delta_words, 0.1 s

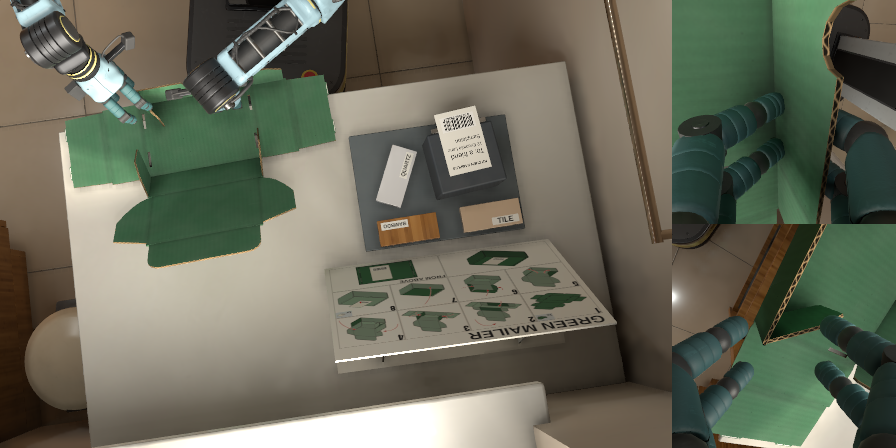R -371 1264 372, 27 95 -15, 61 -29 -74, 47, tips 19 -31 131, 19 32 131, -19 31 131, -19 -31 131. L -206 1312 413, -5 95 30, -16 -30 94, 0, tips 19 7 130, 19 -6 130, -19 -6 130, -19 7 131. Base. Camera 2134, 0 99 12, 100 0 0

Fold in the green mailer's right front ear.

R left 5 up 25 near 8 tipnear 9 close 1t500500500i500499500m500500500r500500500 L down 3 tipaway 0t500474483i500535474m500532478r500458460 B500500500
